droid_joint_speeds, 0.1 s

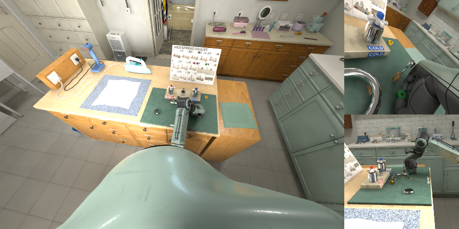R joints 20 13 104 -31 -95 50, 546 -276 14, 0 0 -100, 19 -98 0, 10, tips 22 35 129, 24 75 131, 8 52 90, -13 48 80. Torso joints 654. Camera 100 -13 762, 55 -10 -83, -18 -98 0

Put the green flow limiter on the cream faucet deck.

[0.00, 0.04, 0.10, -0.01, -0.12, -0.08, 0.95, 0.000, 0.000, 0.000, 0.000, 0.000, 0.000, 0.000, 0.000, 0.000, 0.000, 0.000, 0.000, 0.000]
